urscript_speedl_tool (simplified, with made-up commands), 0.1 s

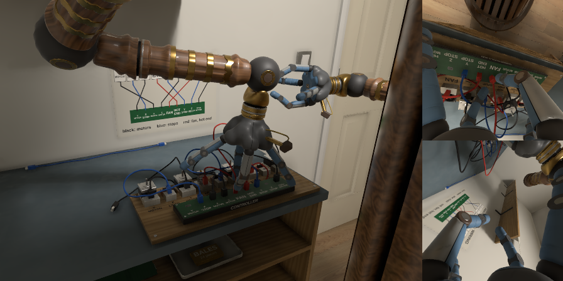R 214 197 972, -99 0 -15, 0 -100 0, 24, tips 0 -22 179, 146 0 157, 0 22 179, -146 0 157. L 74 393 706, -16 99 0, 1 0 -100, 30, tips 0 23 179, 145 0 158, 0 -27 179, -146 0 157. Base. Camera 451, 0 37 93, 100 -1 0

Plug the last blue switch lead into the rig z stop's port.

right: speedl(in_tool([0.000, 0.000, 0.000, 0.00, 0.00, 0.00]), a=5)
right: rq_move(223)
right: set_thumb([0.000, 0.000, 0.000])
right: set_index([0.000, 0.000, 0.000])
right: set_middle([0.000, 0.000, 0.000])
right: set_ring([0.000, 0.000, 0.000])
left: speedl(in_tool([0.026, -0.003, -0.102, 0.01, 0.27, 0.00]), a=5)
left: rq_move(220)
left: set_thumb([0.000, 0.000, 0.000])
left: set_index([0.000, 0.000, 0.000])
left: set_middle([0.000, 0.043, -0.002])
left: set_ring([0.000, 0.000, 0.000])
set_base([0.000, 0.000, 0.00])
